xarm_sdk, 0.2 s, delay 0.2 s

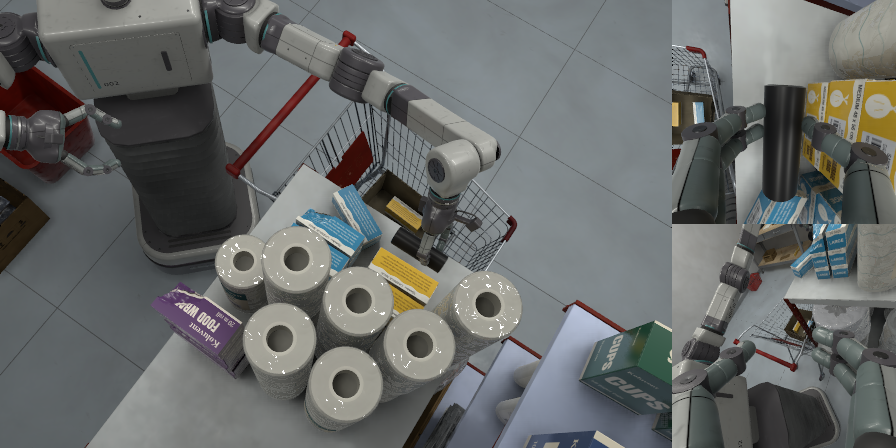R 409 -20 1510, 0 86 -51, 88 -25 -41, 56, tips 0 -37 145, 12 36 146, -12 36 146. L 682 564 1359, 41 -8 -91, 66 -66 36, 34, tips 0 25 145, 12 -25 146, -12 -27 146. Camera 1011 217 2592, -32 13 -94, 20 98 6
right.set_servo_cartesian([408.9, -20.1, 1509.8, -141.2, -48.7, 43.0])
right.set_gripper_position(377)
right.move_thumb(0.0, -37.2, 145.2)
right.move_index(11.5, 35.8, 146.4)
right.move_middle(-11.5, 35.8, 146.4)
left.set_servo_cartesian([681.5, 564.1, 1359.1, 158.5, -12.7, 49.6])
left.set_gripper_position(229)
left.move_thumb(0.0, 25.2, 144.5)
left.move_index(11.5, -25.0, 146.4)
left.move_middle(-11.5, -26.8, 146.4)

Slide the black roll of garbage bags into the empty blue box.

right.set_servo_cartesian([399.2, 45.1, 1512.6, -141.0, -43.3, 38.1])
right.set_gripper_position(380)
right.move_thumb(0.0, -36.6, 145.4)
right.move_index(11.5, 36.2, 146.4)
right.move_middle(-11.5, 36.2, 146.4)
left.set_servo_cartesian([630.9, 543.9, 1415.8, 155.1, -6.9, 56.4])
left.set_gripper_position(131)
left.move_thumb(0.0, -4.4, 131.7)
left.move_index(11.5, -1.4, 137.8)
left.move_middle(-11.5, -2.3, 137.5)
